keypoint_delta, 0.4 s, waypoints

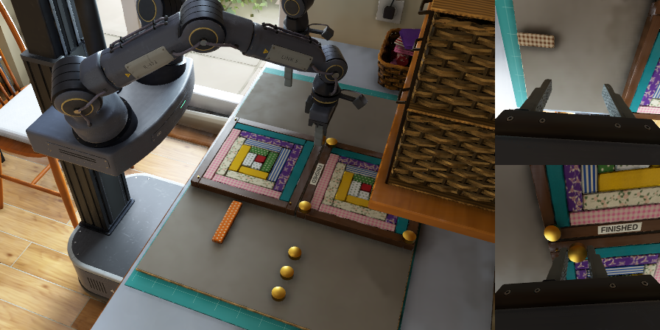R 183 888 1002, 0 100 0, -37 -1 -93, 29. L 125 848 1231, 0 100 0, -37 0 -93, 79. Camera 1716, -1 70 71, 100 1 0

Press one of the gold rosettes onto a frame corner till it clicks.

R510500541489500474511501528 L500500500500500500500500500
